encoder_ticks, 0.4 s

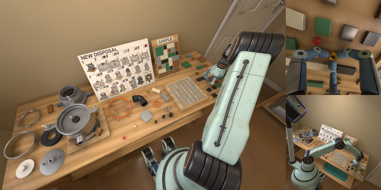R joints 55 48 73 11 53 -135, 325 -511 4, 1 -1 -100, 28 96 0, 22, tips 0 -21 132, 16 9 132, -15 8 132. Torso joints 180. Base. Camera 43 180 637, 50 -23 -83, -42 -91 0
2677,2593,2879,2178,2650,510,22,0,-21,132,16,9,132,-15,8,132,180,0,0,2048

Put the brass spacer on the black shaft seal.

2631,2459,3065,2185,2588,464,7,0,-20,131,13,8,130,-11,7,130,180,0,0,2048
